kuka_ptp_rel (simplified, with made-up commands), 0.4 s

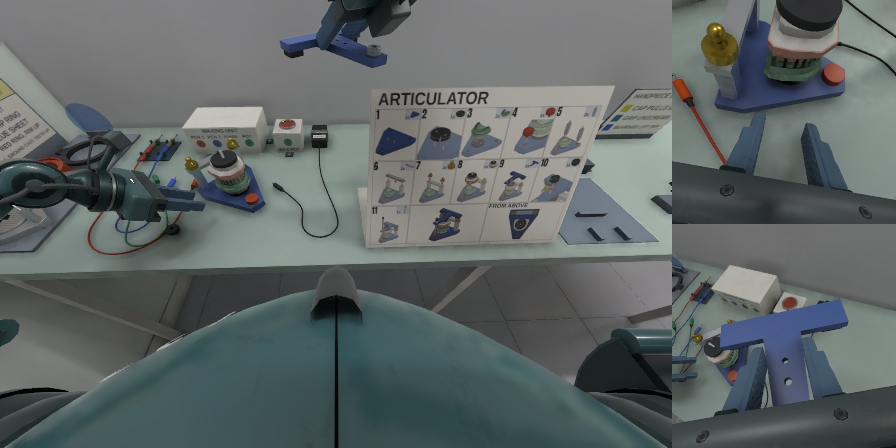R joints 120 32 -90 104 -96 59 45, 516 -1 316, 63 46 -62, 59 -81 1, 35. L joints 65 91 -77 120 -80 36 -21, 439 308 55, 52 -49 -70, -68 -74 1, 36. Torso joints 322. Base. Head 0 52. Camera 105 0 403, 61 0 -79, 0 -100 0

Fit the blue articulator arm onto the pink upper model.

R: PTP_REL {A1 -2.72, A2 -13.07, A3 -1.86, A4 -3.53, A5 -6.80, A6 -3.29, A7 7.58}
R: GRIP(24.3)
L: PTP_REL {A1 0.21, A2 0.06, A3 0.21, A4 0.08, A5 0.11, A6 0.35, A7 0.14}
SET_torso({t1 -2.2})
